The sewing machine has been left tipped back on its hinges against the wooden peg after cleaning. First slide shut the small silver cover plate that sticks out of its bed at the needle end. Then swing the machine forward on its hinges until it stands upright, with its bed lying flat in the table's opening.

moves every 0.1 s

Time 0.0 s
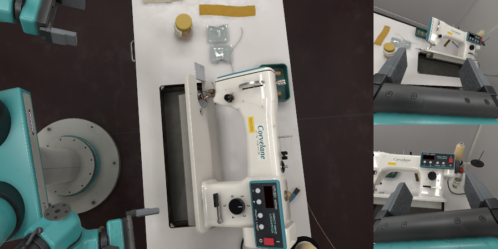C583 R492680212598516514517478404094 L444672332596524488495472404094

R500500500500500500460 L500500500500500500460
R501500501500501501460 L503502500499501500460
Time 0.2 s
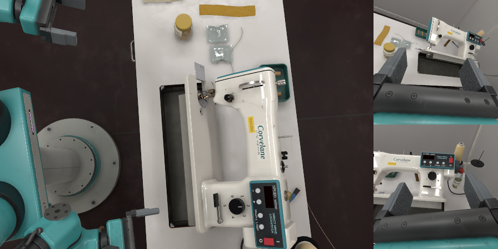C583 R492680212598516514517478404089 L444672332596524488495472404089

R503501504499502502460 L506506501498503501460
R507502509498503503460 L514512503497506503460
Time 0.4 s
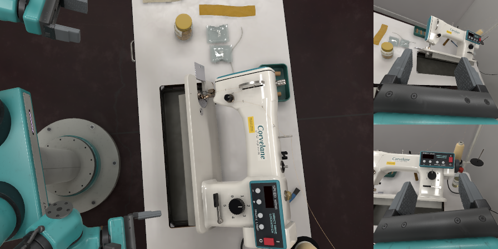C583 R492680213598517513516478404075 L446673332596525486494471405076

R511503513497504505460 L522519504496508505460
R515504519498505507460 L531527506495510507460
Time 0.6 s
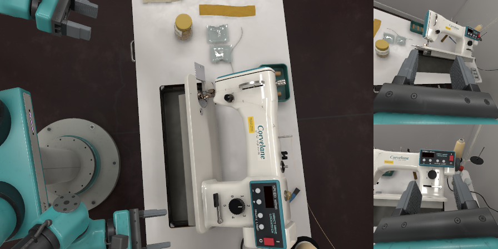C583 R495681217597522508514476404053 L452678333593528478488467406053

R517504523498505508460 L536532507494511508460
R519505526499504508460 L540537508494511508460
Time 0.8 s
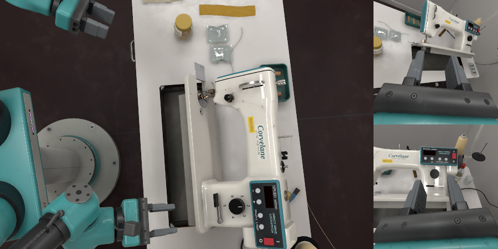C583 R499682222596528504511476404035 L460686335589533468482461409035

R519505525500504508461 L539536507495510508460
R520506526501504509500 L541537508496510509500
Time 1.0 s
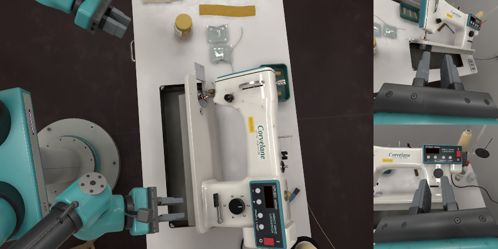C583 R503683228594534501510477403017 L469694337584537460478457413017

R519507525501504510500 L540537507497510510500
R519508525502503510500 L540538506498509510500
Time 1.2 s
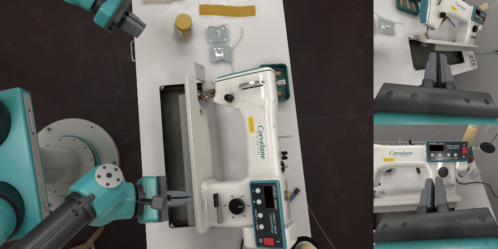C583 R508684233591541499508478403000 L477702338578542453474453415000

R520509525503503509500 L540538506499508510500
R520510524504502509500 L538538506500508510500
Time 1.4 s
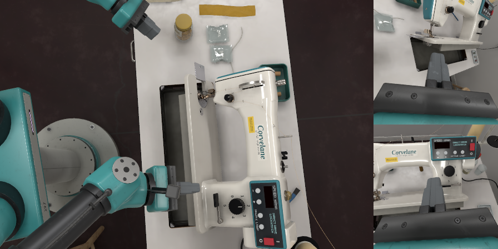C583 R512686239588547498508481402000 L486710340571547448473451417000

R520511524504501510500 L538539505501507510500
R519512523505501510500 L538539503502506510500
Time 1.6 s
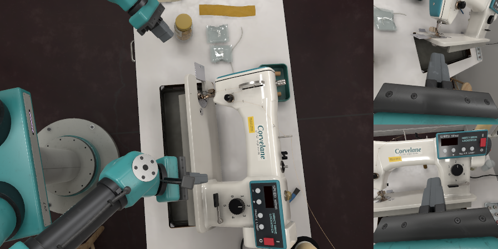C583 R516689244584554499508485401000 L494719341565553445472449419000

R519515522505501509500 L537539502503506511500
R518516520505501509500 L534538501504505511500
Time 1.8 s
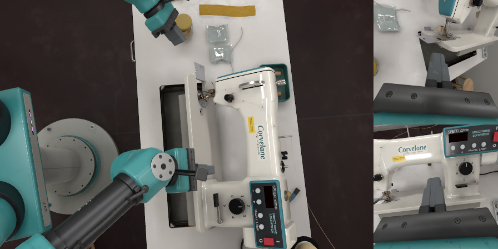C583 R520692249581559500508489401000 L502727341557559443472448419000

R515517516506500510500 L530535499505504511500
R512517511506500509500 L524530498505503511500
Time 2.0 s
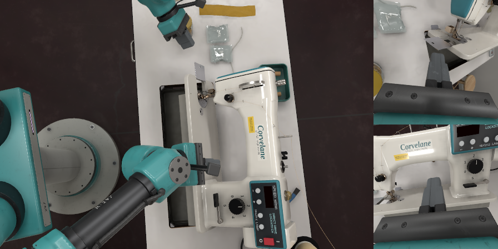C583 R523696252576565503508494401000 L508735341550566443474449418000

R509515506505500508500 L518523496505503509500
R506512504504500506500 L512517497504502507500
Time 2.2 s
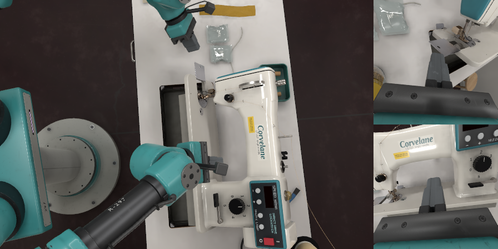C583 R525699253572569504508498400000 L512740340544570445475450417000

R503507501503500504500 L507511497503501505500
R501504500 L503506498
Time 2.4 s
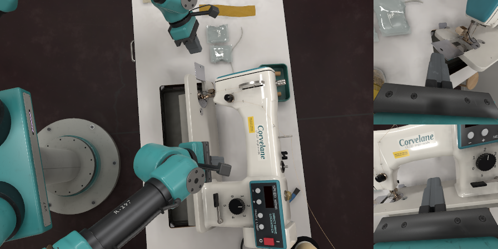C583 R526700253570571506508500400000 L513741340542573446476451416000

hold
hold
L500500500
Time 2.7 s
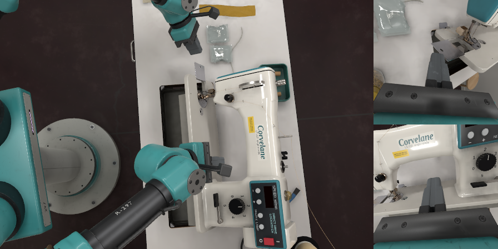C583 R526700253570571506508500400000 L513742339542573446477451416000

L500505495
L501509490
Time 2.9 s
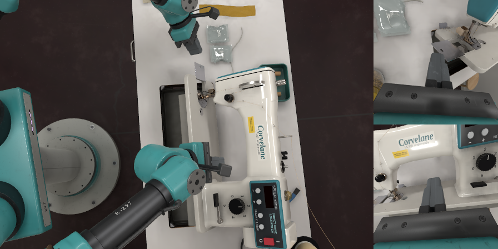C583 R526700253571571506508500400000 L513743339542573446477451416000

L501509486
L501506484
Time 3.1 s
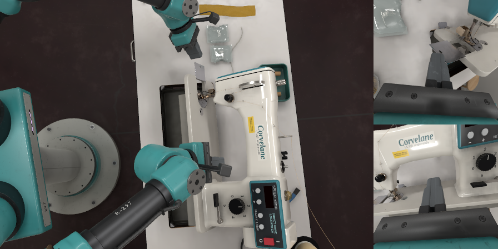C583 R526700253571571506508500400000 L513745336542573446477451416000

L501503481
L502501479
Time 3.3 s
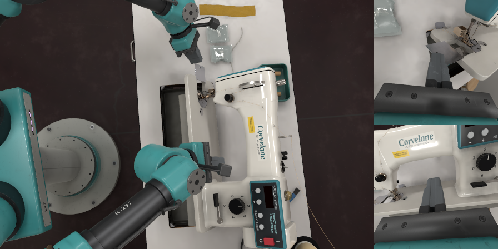C583 R526700253571571506508500400000 L513745332542573446477451416000

L502501478
R500501500 L501501480
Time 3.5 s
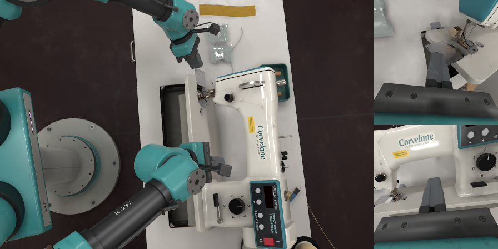C583 R526700253571571506508500400000 L514745328542573446477451416000

L501501484
L501501487
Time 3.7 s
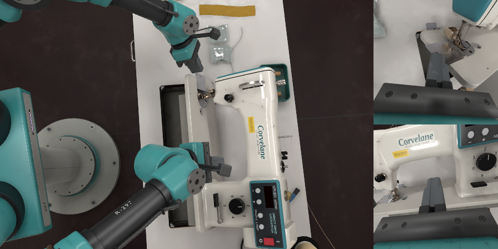C583 R526700253571571506508500400000 L514745325542573446477451416000

L501501490
L501501492
